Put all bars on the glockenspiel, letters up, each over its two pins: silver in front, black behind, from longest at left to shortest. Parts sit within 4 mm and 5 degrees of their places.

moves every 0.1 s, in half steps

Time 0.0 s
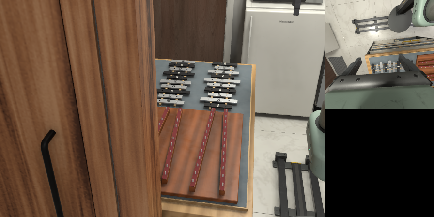C532 R627632639500600500477500403110e646568551

R500500500500500500460
R494504499500500500460
R484508499500500500460
R466518499500500500462
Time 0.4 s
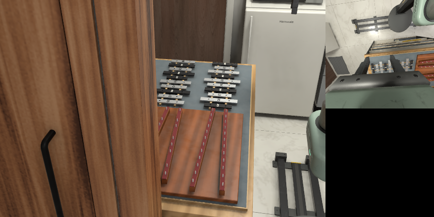C532 R625633639500600500477500403044e645568551

R445528498
R427540498500498500500
R413548495
R407552496
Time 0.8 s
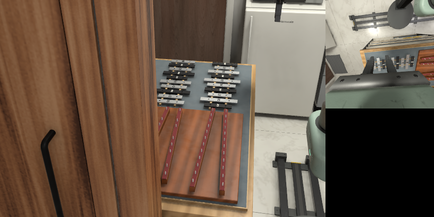C532 R607643638500600500478500403031e643569555

R409556496
R411560497
R411560495
R411562495
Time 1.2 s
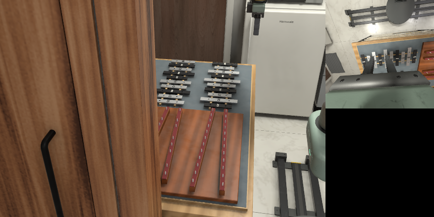C532 R587656637500600500478500403031e636571563

R415566496500498500500
R419572497
R423576497
R429580497
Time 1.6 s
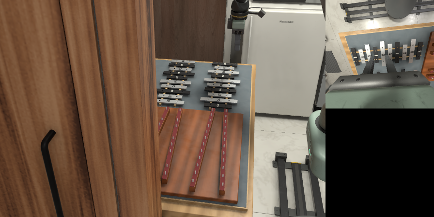C532 R569672636501600500478500402031e626577574

R435584496
R445590498502498502500e460536544
R455596498e462538545
R470588497
